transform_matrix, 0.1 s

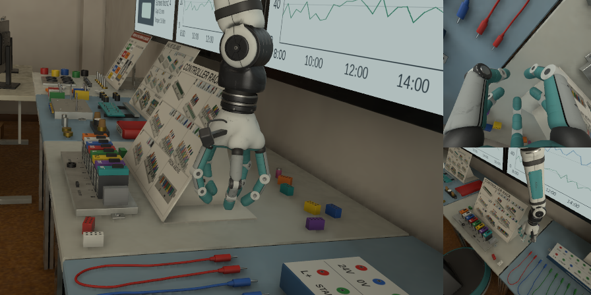R 429 -369 865, -3 3 -100, 18 98 2, 51, tips 0 -34 146, 32 -11 146, 20 27 146, -20 27 146, -32 -10 146. Base. Camera 124 -1185 1160, 32 92 -24, 95 -31 9
matrix: -0.983 0.183 -0.029 0.429 0.182 0.983 0.028 -0.369 0.034 0.023 -0.999 0.865; gripper: 0.051; thumb: 0.000 -0.034 0.146; index: 0.032 -0.011 0.146; middle: 0.020 0.027 0.146; ring: -0.020 0.027 0.146; little: -0.032 -0.010 0.146
base: 0.000 0.000 0.000

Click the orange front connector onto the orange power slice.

matrix: -0.963 0.268 -0.030 0.485 0.267 0.963 0.023 -0.348 0.036 0.014 -0.999 0.858; gripper: 0.046; thumb: 0.000 -0.031 0.145; index: 0.028 -0.010 0.145; middle: 0.018 0.024 0.145; ring: -0.018 0.024 0.145; little: -0.028 -0.009 0.145
